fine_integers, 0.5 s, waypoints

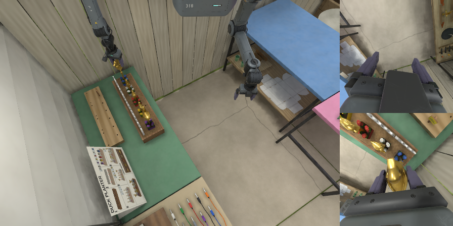R 92 -563 1104, 0 0 -100, -17 -99 0, 54. L 300 300 1026, 0 0 -100, 0 -100 0, 94. Base. Camera 994 -73 2117, -46 -8 -89, -7 100 -6
9191,-56321,110356,31284,-2682,-42,5419,29988,29970,102580,31405,3,31,9400,0,0,0

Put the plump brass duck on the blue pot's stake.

5854,-58486,108926,30810,6199,-63,4424,29993,29957,102580,31404,4,32,9400,13,5,1
